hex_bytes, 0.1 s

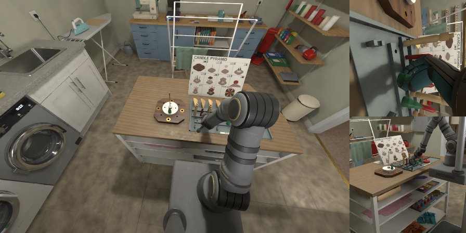R 227 673 446, 48 87 12, -24 0 97, 22, tips 13 22 105, 20 56 106, 5 57 105. Base. Camera 708, 0 81 58, 100 0 0

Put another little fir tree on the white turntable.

800800800800800800EF87FD7C78018018248028007F0801800800800
